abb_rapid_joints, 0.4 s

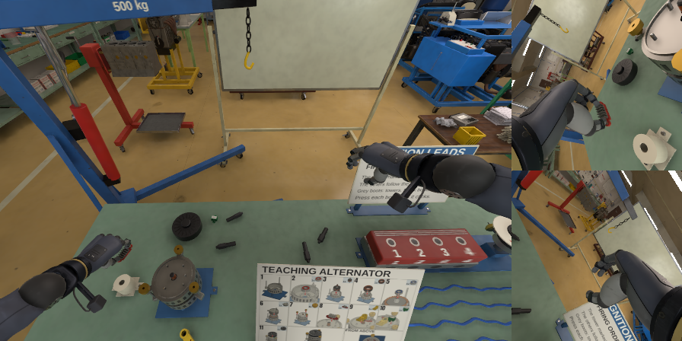R joints 71 86 -79 130 47 -37 29, 501 -300 1204, 40 -7 -92, 80 51 31, 39, tips 15 20 124, 24 74 126, 6 74 126, -10 40 66, -21 39 60. L joints -39 63 3 112 21 -16 14, 406 414 960, 33 18 -93, -86 46 -22, 16, tips 15 -25 124, 16 -66 125, 6 -45 63, -10 -43 56, -22 -42 50. Torso joints 890. Base. Camera 130 -3 1603, 70 -2 -72, -3 -100 0
T_ROB_R: MoveAbsJ [71.3,86.2,-78.6,130.0,46.7,-37.4,28.8], vmax, fine, tool0;
T_ROB_R: g_MoveTo 39.1;
T_ROB_R: Set_thumb [15.0,19.7,124.3];
T_ROB_R: Set_index [23.5,74.0,125.7];
T_ROB_R: Set_middle [6.1,73.7,125.5];
T_ROB_R: Set_ring [-9.7,40.4,66.2];
T_ROB_R: Set_little [-21.0,39.0,59.6];
T_ROB_L: MoveAbsJ [-39.0,62.7,3.2,112.0,21.4,-15.6,13.7], vmax, fine, tool0;
T_ROB_L: g_MoveTo 15.6;
T_ROB_L: Set_thumb [14.9,-24.7,124.1];
T_ROB_L: Set_index [15.7,-66.1,125.2];
T_ROB_L: Set_middle [6.4,-44.6,62.8];
T_ROB_L: Set_ring [-10.2,-43.2,55.7];
T_ROB_L: Set_little [-22.0,-41.8,50.5];
Set_torso [890.4];
Set_base [0.0,0.0,0.0];

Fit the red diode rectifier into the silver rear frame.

T_ROB_R: MoveAbsJ [71.3,86.2,-78.6,130.0,46.8,-37.4,28.7], vmax, fine, tool0;
T_ROB_R: g_MoveTo 39.0;
T_ROB_R: Set_thumb [15.1,19.5,124.3];
T_ROB_R: Set_index [23.3,74.4,125.5];
T_ROB_R: Set_middle [6.1,74.4,125.5];
T_ROB_R: Set_ring [-9.7,40.5,66.3];
T_ROB_R: Set_little [-20.7,38.9,59.6];
T_ROB_L: MoveAbsJ [-40.0,80.5,-3.4,117.6,27.0,-10.7,12.2], vmax, fine, tool0;
T_ROB_L: g_MoveTo 0.1;
T_ROB_L: Set_thumb [16.2,-40.7,119.4];
T_ROB_L: Set_index [17.4,-51.0,120.2];
T_ROB_L: Set_middle [6.4,-44.6,62.7];
T_ROB_L: Set_ring [-10.4,-43.5,55.6];
T_ROB_L: Set_little [-21.1,-41.0,51.1];
